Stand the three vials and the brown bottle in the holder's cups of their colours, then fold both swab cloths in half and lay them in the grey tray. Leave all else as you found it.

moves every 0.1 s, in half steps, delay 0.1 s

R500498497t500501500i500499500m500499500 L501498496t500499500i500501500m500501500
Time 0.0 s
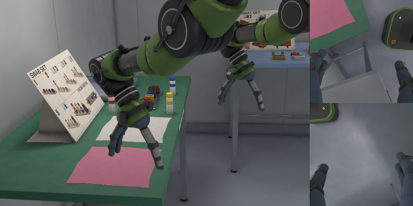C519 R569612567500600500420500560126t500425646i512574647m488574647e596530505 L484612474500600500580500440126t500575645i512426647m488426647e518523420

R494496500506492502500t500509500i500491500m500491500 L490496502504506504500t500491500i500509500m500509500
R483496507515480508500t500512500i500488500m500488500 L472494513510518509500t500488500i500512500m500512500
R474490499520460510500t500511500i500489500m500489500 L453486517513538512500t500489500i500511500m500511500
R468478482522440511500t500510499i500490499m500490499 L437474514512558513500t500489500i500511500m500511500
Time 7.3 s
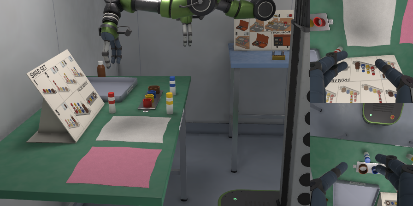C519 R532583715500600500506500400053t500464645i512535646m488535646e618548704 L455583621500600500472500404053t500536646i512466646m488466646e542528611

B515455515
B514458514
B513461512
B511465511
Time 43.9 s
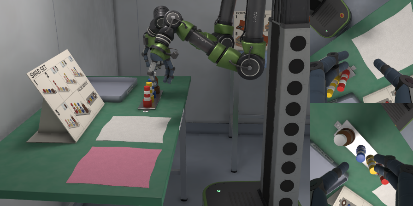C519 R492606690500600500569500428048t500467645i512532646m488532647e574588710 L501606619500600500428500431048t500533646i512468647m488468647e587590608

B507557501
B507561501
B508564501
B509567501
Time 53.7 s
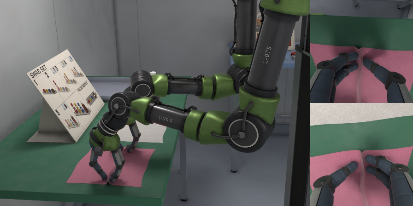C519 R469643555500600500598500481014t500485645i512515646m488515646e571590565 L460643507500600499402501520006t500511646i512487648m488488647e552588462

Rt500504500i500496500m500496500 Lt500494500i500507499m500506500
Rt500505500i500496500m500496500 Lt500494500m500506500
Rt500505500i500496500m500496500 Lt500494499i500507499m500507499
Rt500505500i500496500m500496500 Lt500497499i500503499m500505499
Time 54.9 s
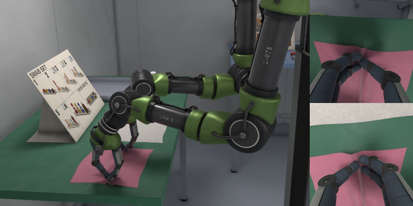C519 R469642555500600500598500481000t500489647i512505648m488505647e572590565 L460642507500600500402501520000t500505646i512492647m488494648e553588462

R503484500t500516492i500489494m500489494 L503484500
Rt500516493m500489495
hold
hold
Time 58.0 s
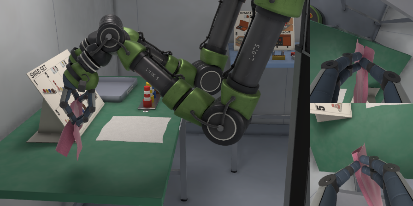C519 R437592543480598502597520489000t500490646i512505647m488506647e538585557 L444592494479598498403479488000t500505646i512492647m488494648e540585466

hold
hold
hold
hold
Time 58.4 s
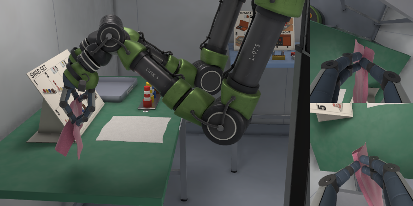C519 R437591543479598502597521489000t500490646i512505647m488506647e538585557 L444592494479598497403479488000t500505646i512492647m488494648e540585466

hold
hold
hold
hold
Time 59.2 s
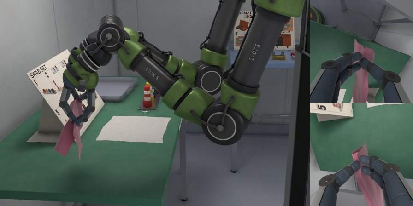C519 R437591543479598502597521489000t500490646i512505647m488506647e538585557 L444592494479598497403479488000t500505646i512492647m488494648e540585466

hold
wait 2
B501497499
B502491497
B504484495
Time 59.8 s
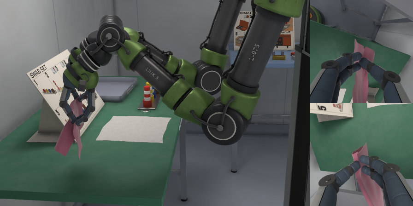C519 R437591543479598503597521489000t500490646i512505647m488506647e538585557 L444592495479598498403479488000t500505646i512492647m488494648e540585467

L502500507 B506477493
B507471491
B508464489
B510458487
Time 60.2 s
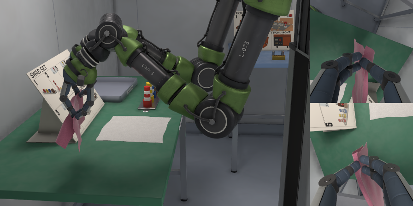C519 R435591557479598503597521487000t500490646i512505647m488506647e537585567 L441592508479598498403479490000t500505646i512492647m488493648e537585477

B512453486
B513448484
B513443482
B514439481
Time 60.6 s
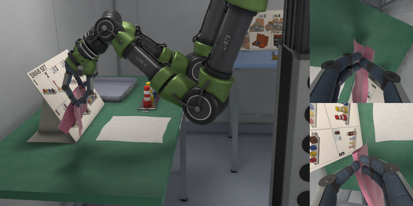C519 R433591584479598504596521482000t500490646i512505647m488506647e535585589 L436592536479598499402479494000t500505646i512492647m488493648e531585498

B515436480
B516433479
B517431478
B517429478
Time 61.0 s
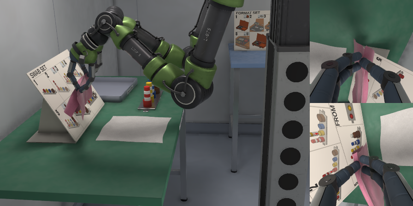C519 R432591627479598505595521476000t500490646i512505647m488506647e534585627 L432592578479598500402479501000t500505646i512492647m488493648e524585537

B517428478
B517427478
B517428477
B516429478
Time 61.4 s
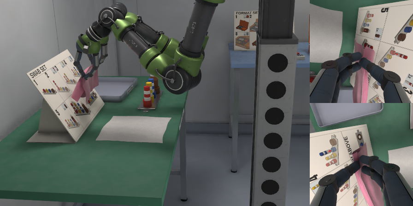C519 R433591663480598506593521470000t500490646i512505647m488506647e535585653 L430592614479598502402479507000t500505646i512492647m488493648e520585563

B516430478
B516432479
R503500500 B516436480
B514440481
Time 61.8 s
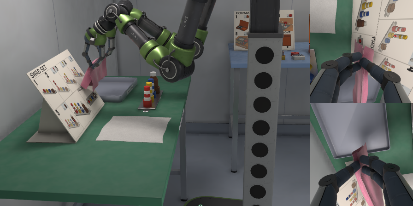C519 R437592702480598508591521464000t500490646i512505647m488506647e538585686 L431592653479598503403479513000t500505646i512492647m488493648e517585598

B513444482
B512448484
B512453486
B510459487
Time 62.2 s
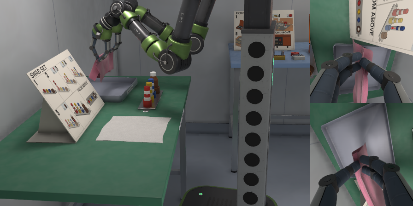C519 R442592736481598509589521459000t500491646i512505647m488506647e543585718 L434592688479598504404479518000t500505646i512492647m488493648e517585631

B509465489
B507471491
B506478493
B504485495
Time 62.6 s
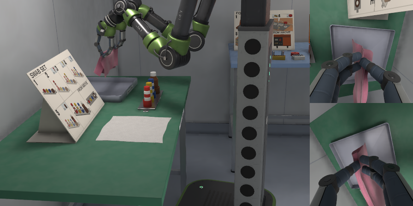C519 R445592752481598509588521457000t500491646i512505647m488506647e545585730 L435592704479598504404479521000t500505646i512492647m488493648e517585644

B502492498
hold
hold
hold
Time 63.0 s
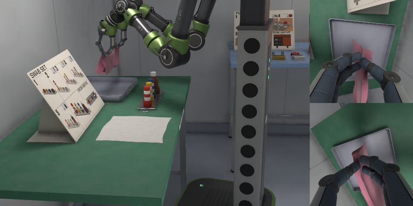C519 R446592755481598509588521457000t500491646i512505647m488506647e546585734 L436592707479598505405479521000t500505646i512492647m488493648e517585648

hold
hold
hold
hold
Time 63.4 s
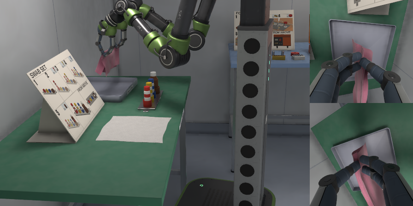C519 R446592755481598509588521457000t500491646i512505647m488506647e546585734 L436592707479598505405479521000t500505646i512492647m488493648e517585648

hold
hold
R503520497 L503522497500500500500
R503546497 L503546497
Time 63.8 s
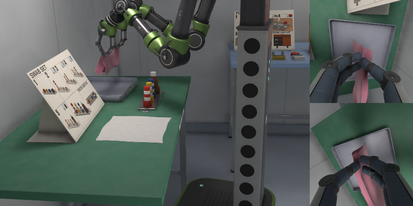C519 R446592755481598509588521457000t500491646i512505647m488506647e546585734 L436592707479598505405479521000t500505646i512492647m488493648e517585648

R503582497500498500500 L504582496
R501604496 L504602496500498500500
R500614497 L504614496
R496608499 L497610497
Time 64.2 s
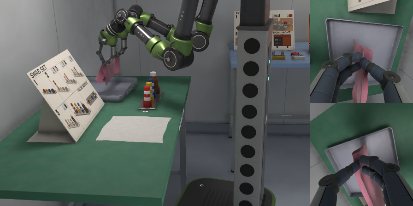C519 R446605754481598509588521457000t500491646i512505647m488506647e551586734 L436605707479598504404479520000t500505646i512492647m488493648e521587645

R475594504 L476596503
R451578510 L451580507
R427560516 L427560513
R415548518 L413548517
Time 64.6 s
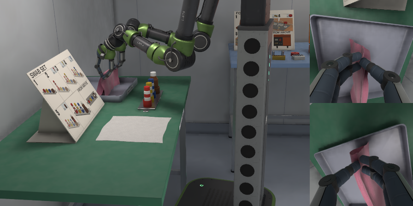C519 R439622756481598509588521458000t500491646i512505647m488506647e550586734 L429622708479598504404479520000t500505646i512492647m488493648e520586644

R410540520 L412540518
R415538518 L416538516
R422538516 L423540515
R429542514 L429544514
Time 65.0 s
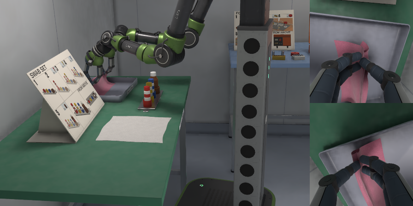C519 R424629759481598509588521458000t500491646i512505647m488506647e536581736 L414629711480598504404479520000t500505646i512492647m488493648e509582651

R431544514 L431546514
R433546515 L433548513
R439544515 L440544511
R450538512 L450538509
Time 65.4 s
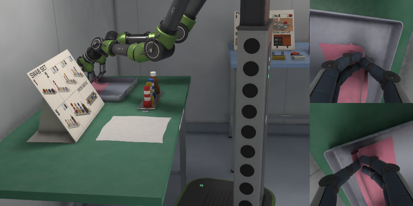C519 R412637761481598509588521458000t500491646i512505647m488506647e523573738 L402637713480598504404479520000t500505646i512492647m488493648e500577656

R469522508 L469524505
R486510504
R499502501
hold
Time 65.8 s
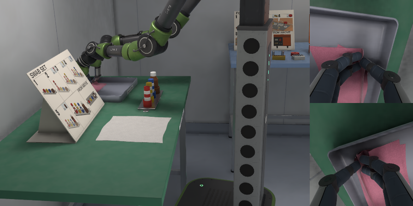C519 R407641762481598509588521458000t500491646i512505647m488506647e518569739 L398641714480598504404479520000t500505646i512492647m488493648e496574658

hold
hold
R515480498 L514482496
R531460495 L529460494
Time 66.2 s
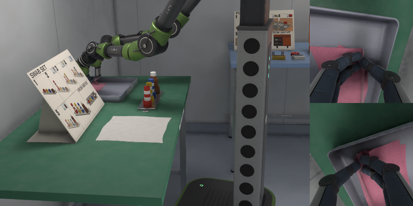C519 R408640762481598509588521457000t500491646i512505647m488506647e518569739 L398640714479598505404479520000t500505646i512492647m488493648e496574658

R552434490 L550434488
R566416486 L566416486
R576406484 L574408483
R578406484 L580408482
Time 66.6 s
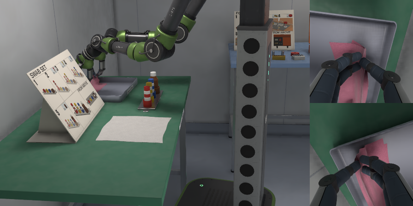C519 R416629760480598509588522457000t500491646i512505647m488506647e527576737 L406629713479598505404479520000t500505646i512492647m488493648e502579654

R581408484 L580410482
R584412484 L583412482
R590416483 L587418481
R595422480 L595424480
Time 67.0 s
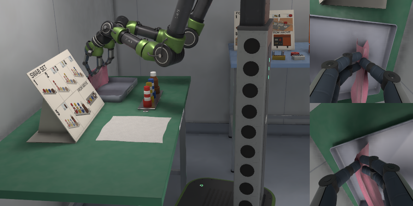C519 R431612757480598509588522457000t500491646i512505647m488506647e541583735 L421612709479598505405478520000t500505646i512492647m488493648e514584649

R602434478 L602436478
R605448478 L605448478
R595466480 L594466479
R578482484 L575482481
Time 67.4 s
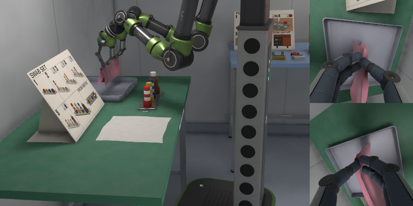C519 R446603754480598509588522457000t500491646i512505647m488506647e550586734 L437603706479598505405478520000t500505646i512492647m488493648e520587645

R549492490 L547492489
R525498496
hold
hold
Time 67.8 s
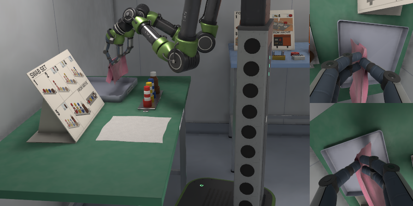C519 R454602753480598509588522457000t500491646i512505647m488506647e558588733 L444602705479598505404479520000t500505646i512492647m488493648e526588641

hold
hold
hold
hold
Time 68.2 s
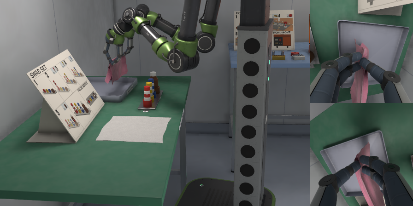C519 R454602753481598509588521457000t500491646i512505647m488506647e558588733 L444602705479598504404479520000t500505646i512492647m488493648e526588641

hold
hold
hold
hold
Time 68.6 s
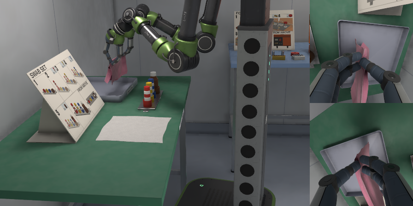C519 R454602753481598509588521457000t500491646i512505647m488506647e558588733 L444602705479598504404479520000t500505646i512492647m488493648e526588641

hold
hold
hold
hold
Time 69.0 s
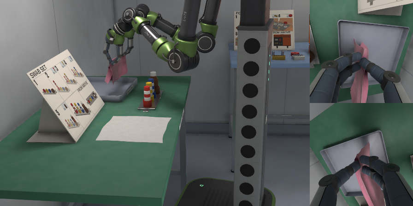C519 R454602753481598509588521457000t500491646i512505647m488506647e558588733 L444602705479598504404479520000t500505646i512492647m488493648e526588641

hold
hold
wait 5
R500522500 L500522500
R500546500 L500548500
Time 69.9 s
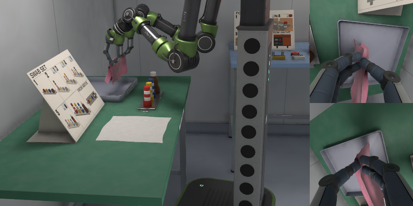C519 R454602753481598509588521457000t500491646i512505647m488506647e558588733 L444602705479598504404479520000t500505646i512492647m488493648e526588641

R500576500 L499576499
R496588502 L494590500
R479590506 L478590504
R458580508 L455582508
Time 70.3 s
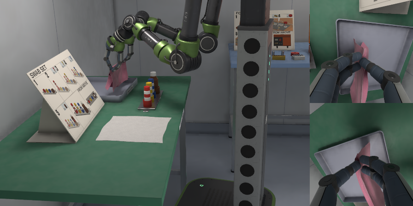C519 R454614753481598509588521457000t500491646i512505647m488506647e562589732 L444614705480598504404479520000t500505646i512492647m488493648e528589638

R433560513 L430562513
R416542516 L413544517
R405530520 L405532517
R405526520 L403528519
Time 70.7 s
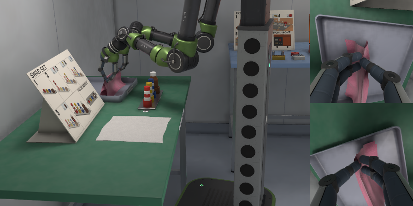C519 R444624755481598509588521457000t500491646i512505647m488506647e555587733 L434624707480598504404479520000t500505646i512492647m488493648e524588641

R409526518 L408528517
R415528518 L413530517
R419532516 L420534515
R424536516 L423536515
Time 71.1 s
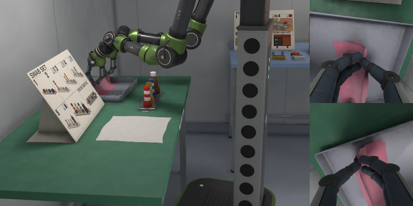C519 R428629758481598509588521457000t500491646i512505647m488506647e540583735 L418629710480598504404480520000t500505646i512492647m488493648e513584649

R426538514 L424540513
R429538514 L427540513
R434536514 L434538511
R447530512 L445532510
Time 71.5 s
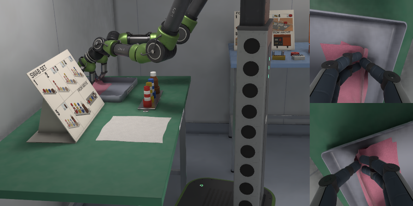C519 R415636761481598509588521457000t500491646i512505647m488506647e527576737 L405636713480598504404480520000t500505646i512492647m488493648e502579655

R466518508 L463520505
hold
hold
L501498499
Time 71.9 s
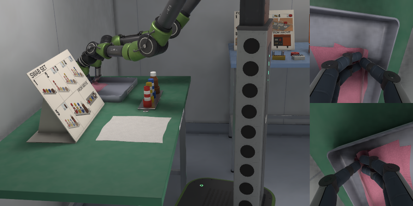C519 R408641762481598509588521458000t500491646i512505647m488506647e518569739 L398641714480598504404479520000t500505646i512492647m488493648e496574658

hold
R500498500
L499498499
L492496501
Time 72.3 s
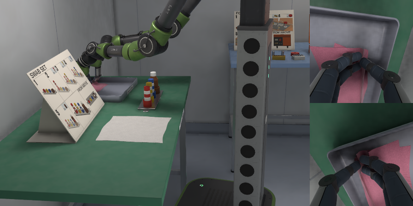C519 R408641762481598509588521457000t500491646i512505647m488506647e517569739 L398641714480598504404479520000t500505646i512492647m488493648e495574658

L485496502
L478494504
L479496503
L486496501
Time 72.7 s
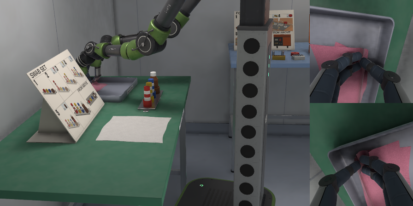C519 R407640762481598509588521457000t500491646i512505647m488506647e517569739 L395640715479598504404479520000t500505646i512492647m488493648e493572659

hold
hold
L501496499
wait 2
L504500498500482500500
